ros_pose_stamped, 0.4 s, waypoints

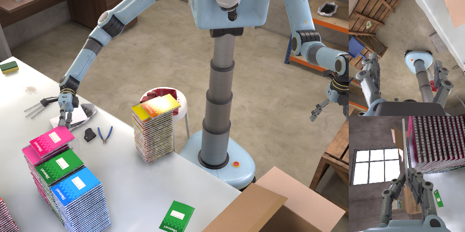R 433 -724 1045, 99 -4 -12, -12 0 -99, 6. L 614 240 1143, 0 0 -100, 0 -100 0, 104. Camera 1495 -399 2036, -73 8 -68, 11 99 -1
right_pose: {position: {x: 0.4332, y: -0.7236, z: 1.0450}, orientation: {x: -0.519, y: 0.539, z: -0.478, w: 0.460}}
right_gripper: {position: 0.0057}
left_pose: {position: {x: 0.6144, y: 0.2403, z: 1.1428}, orientation: {x: -1.000, y: 0.000, z: 0.000, w: 0.000}}
left_gripper: {position: 0.1040}

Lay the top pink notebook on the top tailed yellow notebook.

right_pose: {position: {x: 0.3696, y: -0.5813, z: 1.0727}, orientation: {x: -0.502, y: 0.533, z: -0.497, w: 0.466}}
right_gripper: {position: 0.0003}
left_pose: {position: {x: 0.6146, y: 0.2403, z: 1.1429}, orientation: {x: -1.000, y: 0.000, z: 0.000, w: 0.000}}
